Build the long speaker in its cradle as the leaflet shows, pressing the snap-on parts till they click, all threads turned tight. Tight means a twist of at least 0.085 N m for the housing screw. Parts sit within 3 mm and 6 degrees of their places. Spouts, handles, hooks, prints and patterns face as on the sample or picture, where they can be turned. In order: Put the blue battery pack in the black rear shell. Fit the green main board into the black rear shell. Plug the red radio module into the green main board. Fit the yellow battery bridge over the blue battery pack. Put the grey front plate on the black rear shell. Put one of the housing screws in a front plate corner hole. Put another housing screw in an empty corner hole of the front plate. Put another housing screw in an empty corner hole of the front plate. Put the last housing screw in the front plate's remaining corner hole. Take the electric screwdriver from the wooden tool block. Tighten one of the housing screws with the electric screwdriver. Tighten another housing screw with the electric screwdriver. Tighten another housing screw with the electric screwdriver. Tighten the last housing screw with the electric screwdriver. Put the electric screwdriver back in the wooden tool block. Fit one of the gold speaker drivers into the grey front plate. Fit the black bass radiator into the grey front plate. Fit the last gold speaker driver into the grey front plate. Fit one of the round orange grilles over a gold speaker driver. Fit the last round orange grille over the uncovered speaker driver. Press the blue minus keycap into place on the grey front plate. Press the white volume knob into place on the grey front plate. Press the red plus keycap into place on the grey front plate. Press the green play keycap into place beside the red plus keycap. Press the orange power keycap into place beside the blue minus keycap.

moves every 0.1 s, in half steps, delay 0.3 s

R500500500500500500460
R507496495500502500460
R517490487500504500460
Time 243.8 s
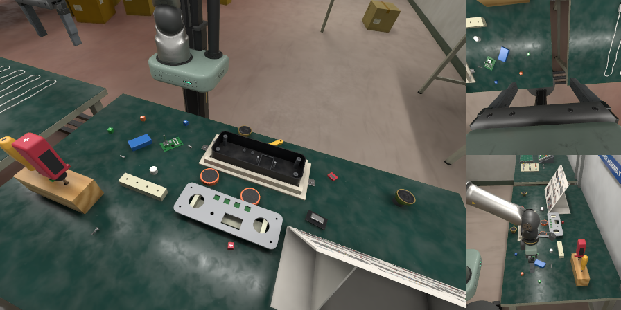C549 R384563403500600500406500533110e433479475

R534508474500508500482
R551542461500514500500
R558568454500520500500
R560576455500522500500
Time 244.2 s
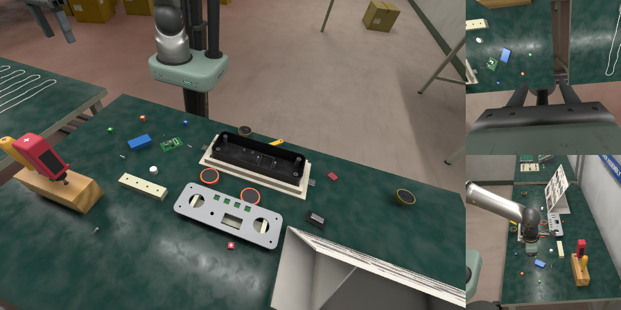C549 R388563400500600500407500536056e433480475

R558578456500522500500
R558578456500522500500
R558578456498524500500
R558576456498524500500
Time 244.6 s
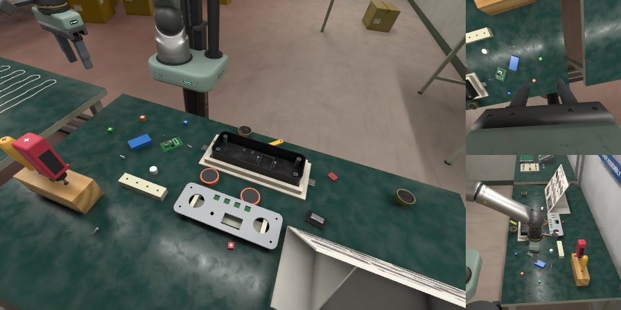C549 R401579391500600500414500550056e437482465

R558578456500524500500
R556578456500522500500
R553582459498520500500
R546588464498520500500e533544437
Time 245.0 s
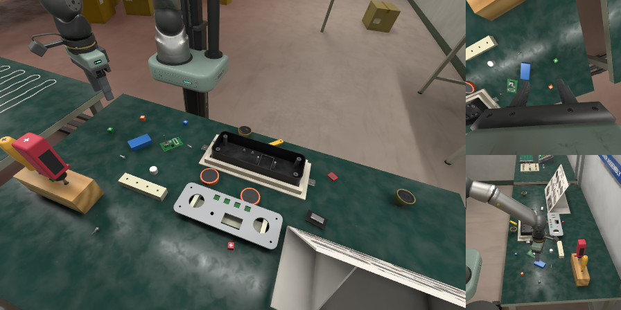C549 R413596381500600500424500565056e442488451

R536588474500518500500
R522582484500516500500
R509562494498510500500
R502536498
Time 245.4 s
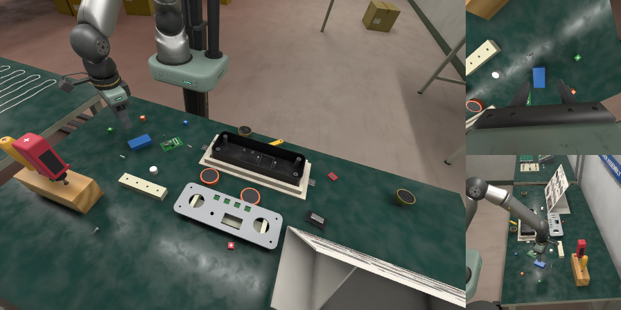C549 R424615374500600501435499576056e448497438

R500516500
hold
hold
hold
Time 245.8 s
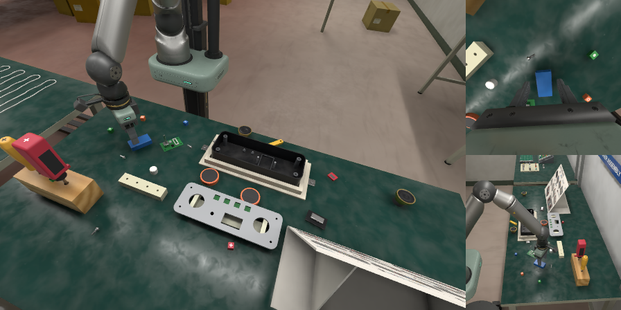C549 R425624373500600500439500579056e449502432

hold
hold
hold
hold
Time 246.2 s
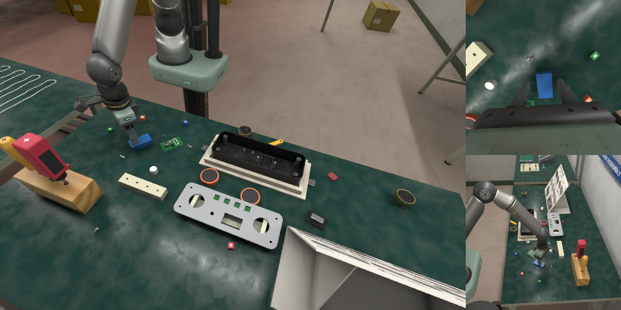C549 R425624373500600500439500579056e449502432

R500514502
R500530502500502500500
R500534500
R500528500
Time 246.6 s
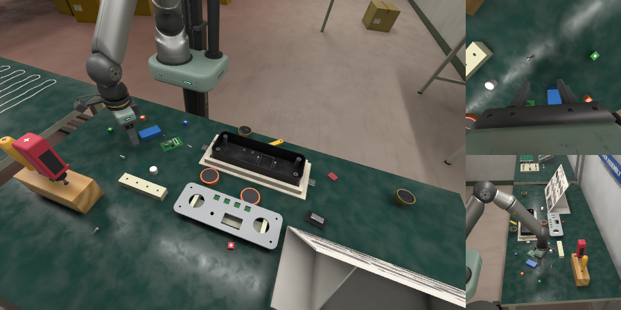C549 R425625373500600500438500579056e449502432

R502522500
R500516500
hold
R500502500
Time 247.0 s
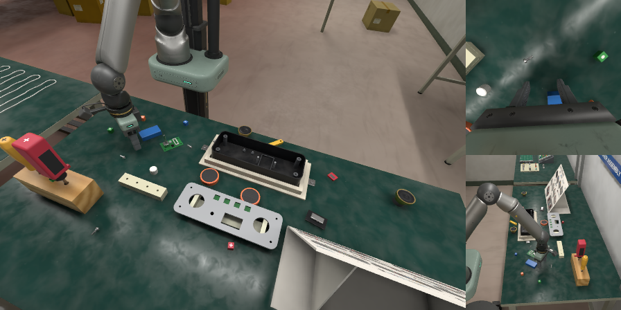C549 R425632373500600500439500579056e448505428

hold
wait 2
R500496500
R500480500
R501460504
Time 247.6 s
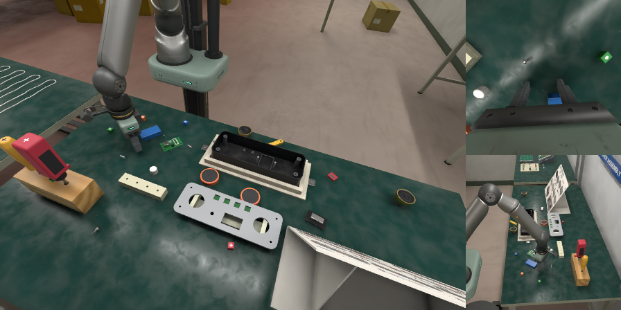C549 R425633373500600500439500579056e448506428

R511448525500502500500
R521450547500504500500
R526474554500504500500
R523502549
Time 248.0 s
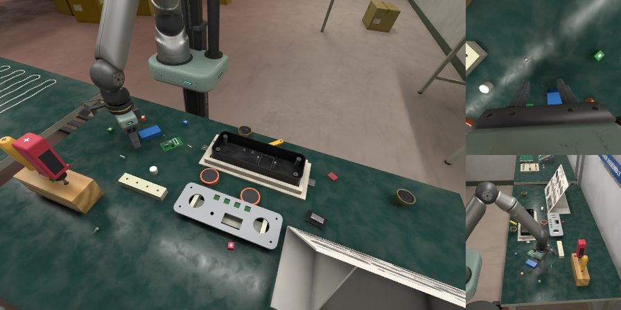C549 R426625375500600500440500580056e449501433

R515514529502502500500
R504512511
R500508500
hold
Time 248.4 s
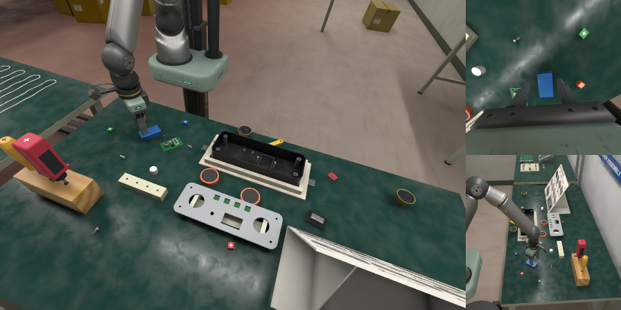C549 R430623385500600500441500581056e451496440

hold
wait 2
R500516500
R500530500
R500532500500498500500
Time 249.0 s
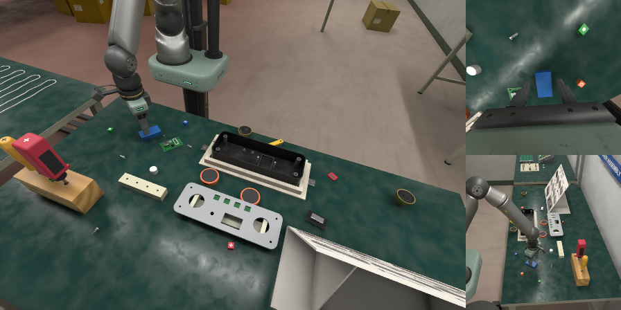C549 R430624385500600500442500581056e451496440

R500528500
R500522500
R500516500
hold
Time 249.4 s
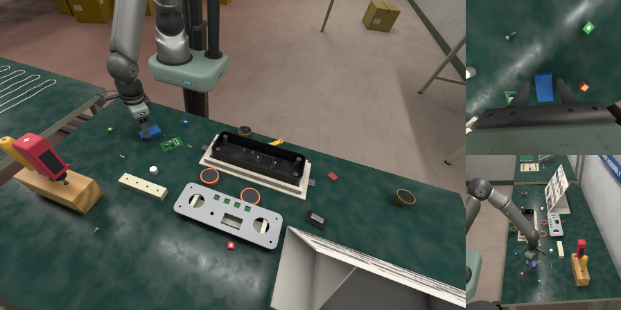C549 R430630385500600500441500581056e450500435

hold
R500500500
hold
R500500500500500500460
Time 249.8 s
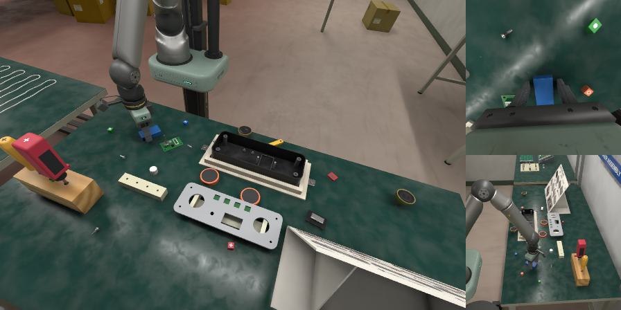C549 R430633385500600500441500581056e450501434

R500500500500500500460
R500500500500500500460
R500500500500500500490
R500496500500500500490
R502476500500500500490
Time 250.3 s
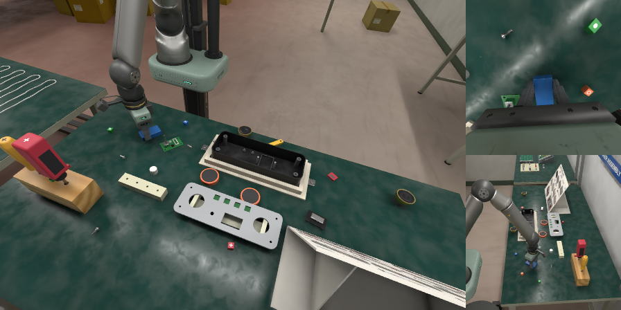C549 R430633385500600500441500581037e450501434

R507454497500498500500
R526436491500492500500
R552428484500488500500
R578446475500486500500
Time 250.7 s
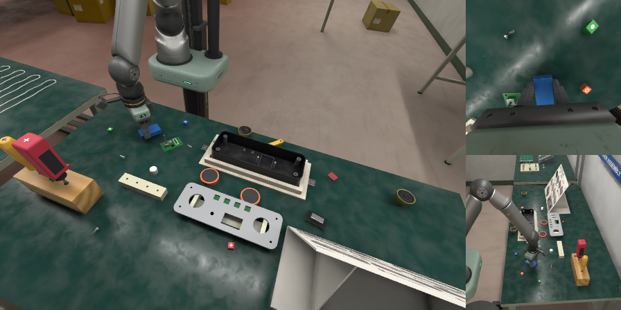C549 R431628385500600500441500580037e451498437

R592472469500486500500
R599490464500484500500e545512497
R602494467500484498500e546518493
R602498467500484498500
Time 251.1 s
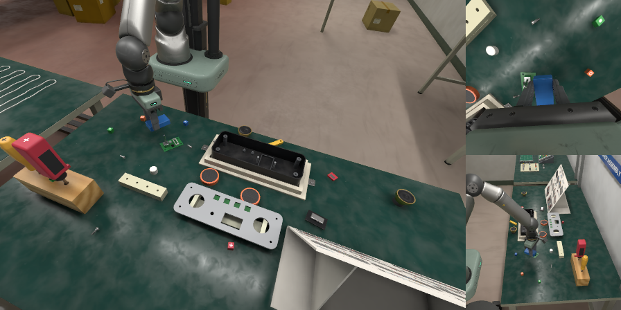C549 R446617380500600500433500574037e457495444

R600500467500482500500
R602498467500482500500
R602498467500482500500
R600498467498482500500
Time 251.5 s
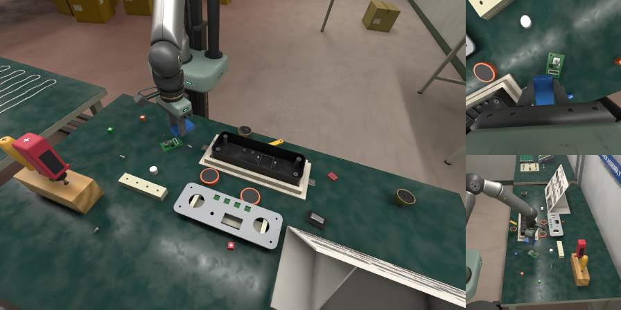C549 R469616373500600500424500565037e467499442

R601498465498482498500
R600498467500482498500
R602498467500482500500
R602498467500484500500
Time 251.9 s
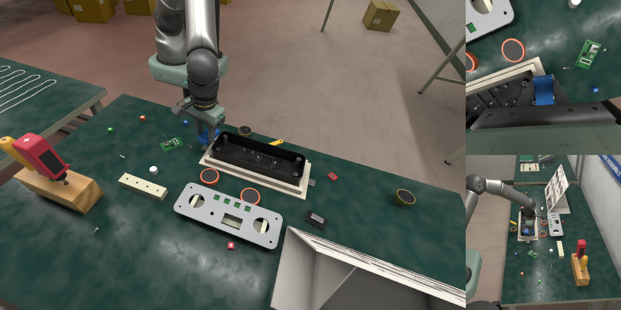C549 R491615366500600500416500554037e476506439

R602498467500484500500
R598500466498486500500
R598504466498486498500
R585514472500488498500
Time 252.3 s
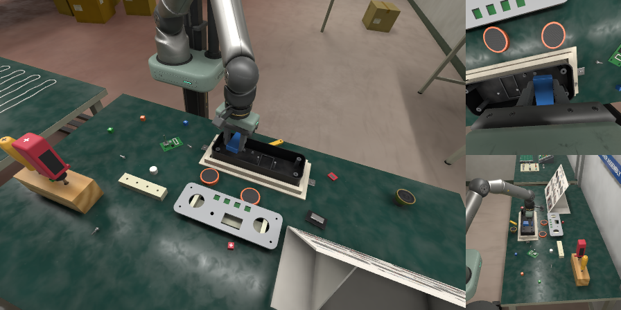C549 R514615359499600501409499542037e485516434

R563524478500492500500
R535526489
R511522496
R500510500
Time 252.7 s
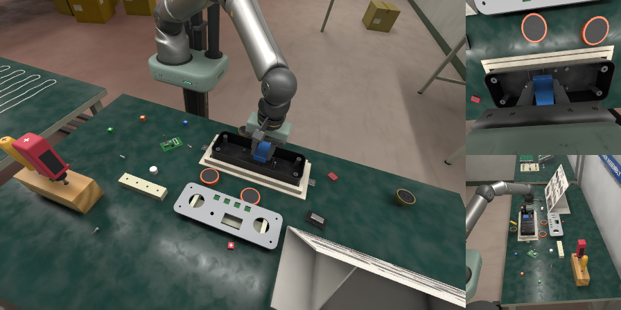C549 R532618353499600500406499534037e492531429

hold
hold
hold
hold
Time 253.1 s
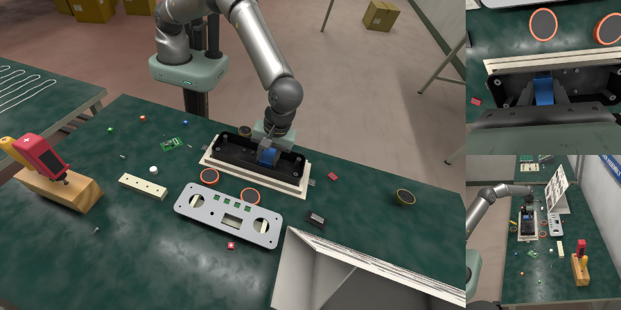C549 R533621353500600500406500534037e493533428

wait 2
R500502500
R500506502
R500510502
R502512502500498498500
R500512500
R498510500
R500510500
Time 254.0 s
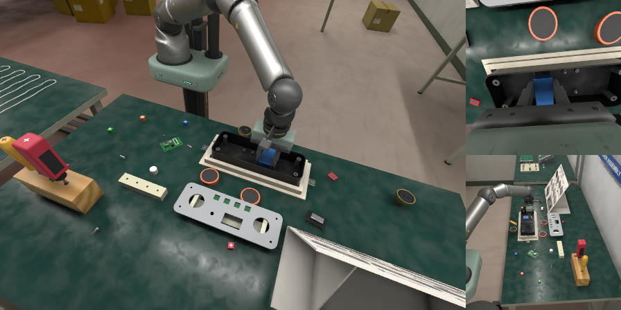C549 R534623353500600500406500533037e493534428

R500510500
R500510500
R500510500
R500510500
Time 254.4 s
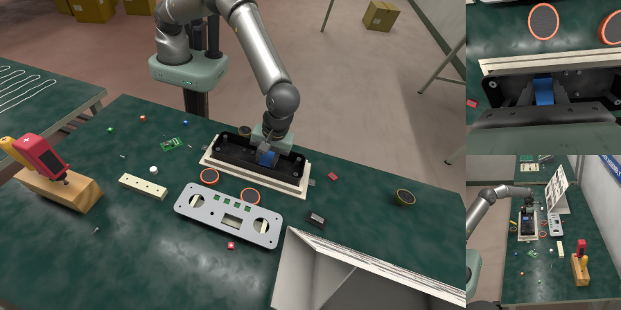C549 R533625353501600500406500533037e493535427

R500510500
R500510500
R500512500
R500510500e510508502
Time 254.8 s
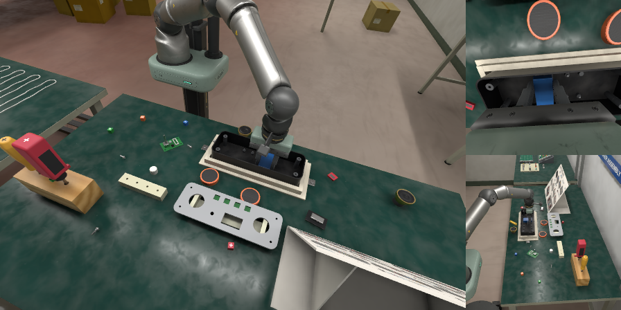C549 R533628353501600500406500533037e493536427

R500506500e508506502
hold
hold
R500502500500500500510
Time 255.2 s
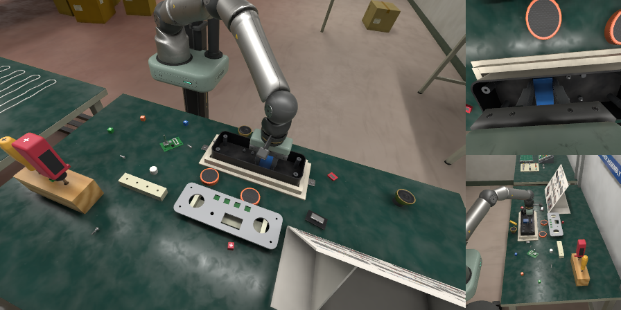C549 R533630353500600500406500533037e494537427

R500502500500500500509
hold
hold
R500496500
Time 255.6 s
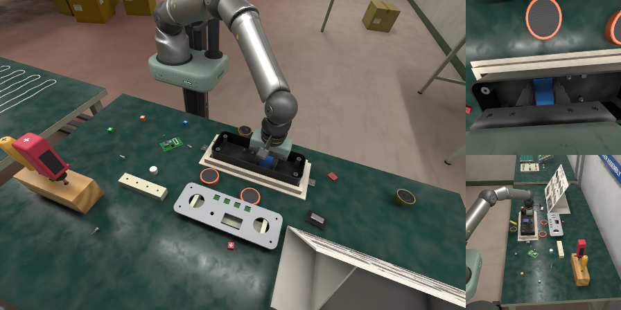C549 R533630353500600500406500533047e494537427

R500476500500502500500
R493454503500504500500
R470440508500508500500
R442438515500514500500
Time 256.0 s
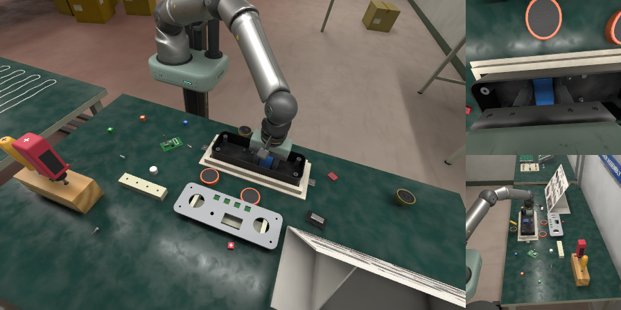C549 R533629353500600500406500534046e494536427

R418454523500520500500
R405476528502522500500
R398492529502522500500
R397496527500522502500
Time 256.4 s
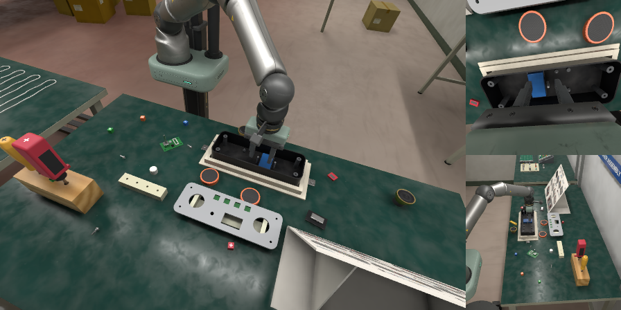C549 R525617355501600500409501541046e488522432

R398498529500524502500
R398498529500524500500
R397498528502524500500
R398498529502524500500e468468516
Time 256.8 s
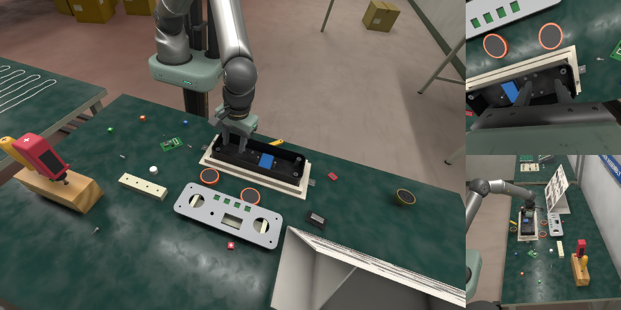C549 R502615361500600500417500556046e480510437

R399498527500524500500
R399498527500522502500
R397498528502520502500
R401502527502520500500
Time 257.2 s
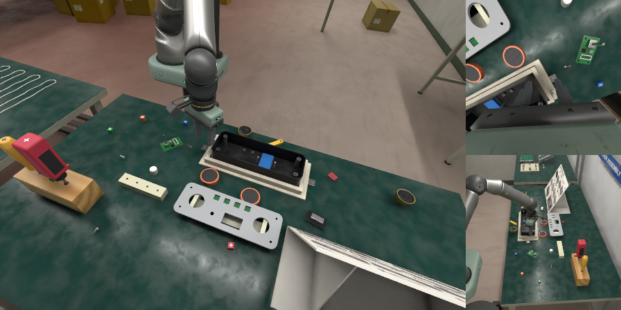C549 R480615367501600500429500570046e471502441

R412510523500518500500
R431518519500512500500
R461520511500506500500
R485516503
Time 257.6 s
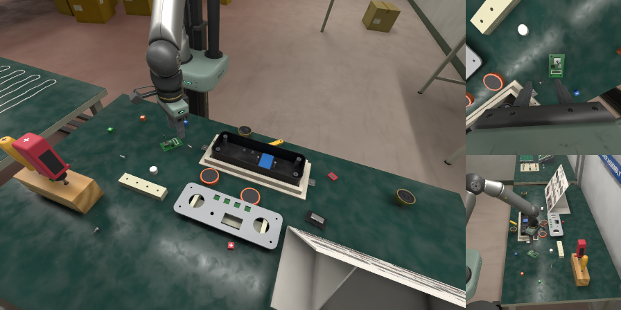C549 R458615373500600500441500581046e463498442

hold
R500504500
hold
R502500500
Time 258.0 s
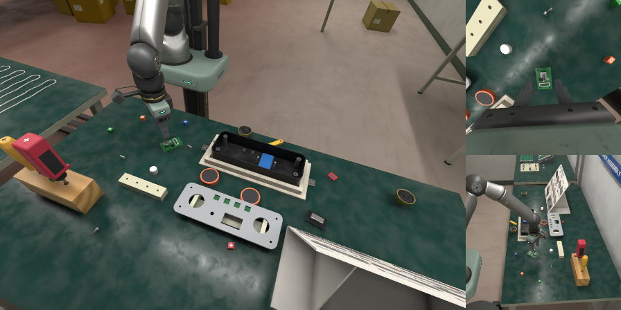C549 R450618375501600500445500583046e461498440

hold
hold
hold
R500524500500500500490
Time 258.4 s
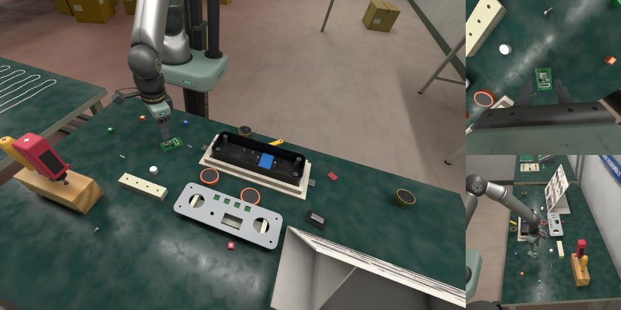C549 R451619375501600500444500583046e461498440

R500548500
R500558500
R500554500
R500542500
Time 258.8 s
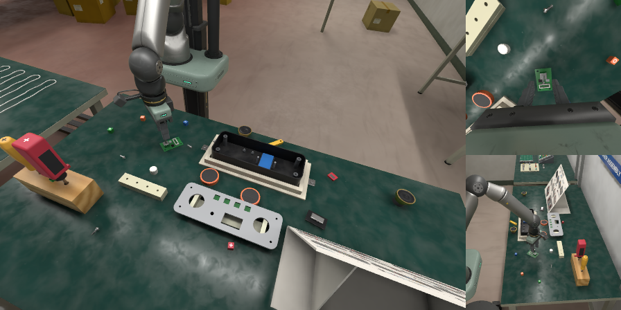C549 R451624375500600500444500583036e461500437

R498526500
hold
R500502500
hold
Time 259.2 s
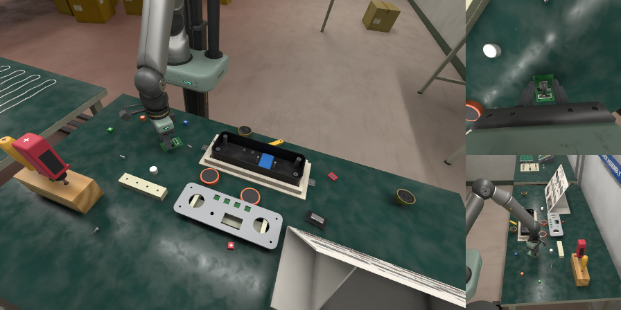C549 R450633375500600500444500583036e461505432

hold
R500500500500500502464
hold
R502500500500500500500
hold
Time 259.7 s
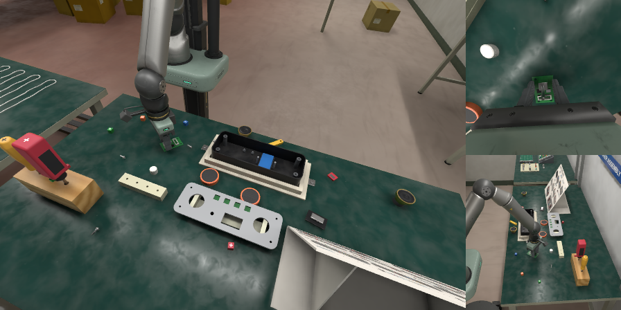C549 R450633375500600500444500583021e462505432

R500486498
R500464498500496500500
R511438496500490500500
R530418494500484500500
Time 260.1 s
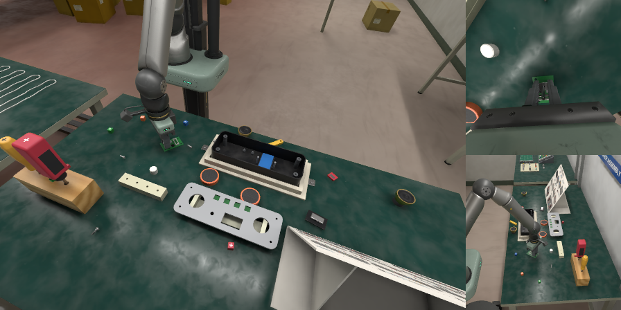C549 R451632375500600500444500583017e462505433

R556422487500480500500
R580446479502478500500
R597472474502476500500e540510506
R605490474500474500500
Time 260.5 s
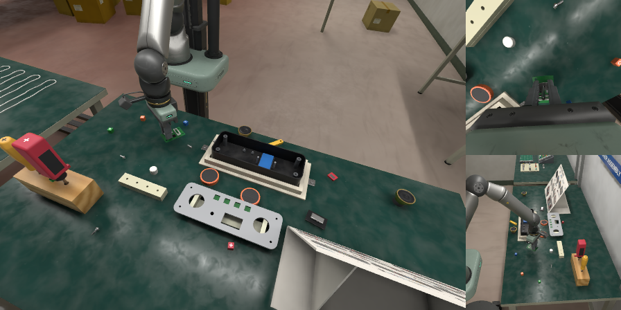C549 R457617373500600499436501576017e462498441

R605498472498472500500
R605502472500472500500
R607500472500474498500
R605500472500474498500
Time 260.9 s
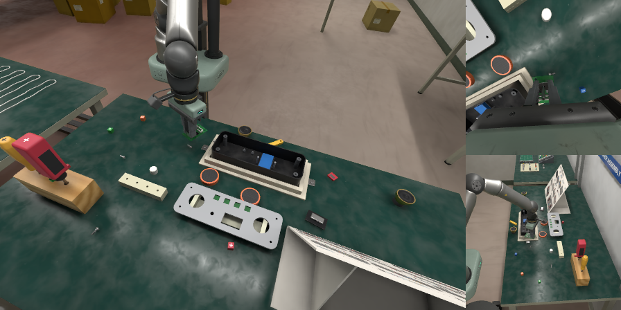C549 R479613368500600500422500562017e471502441

R603506472500474500500
R603516472498476500500
R590530477498480500500
R560548485500484500500
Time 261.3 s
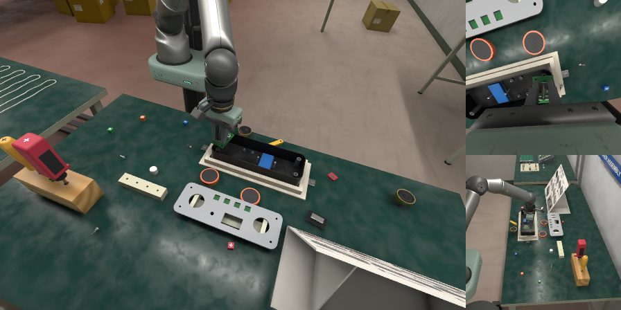C549 R502613362500600501411499545017e480510437

R533552490500490498500
R511538496
R502520500
hold
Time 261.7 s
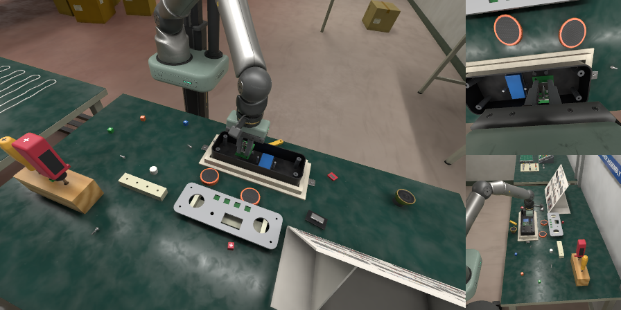C549 R517622358500600501406499534017e486521432

hold
hold
hold
hold
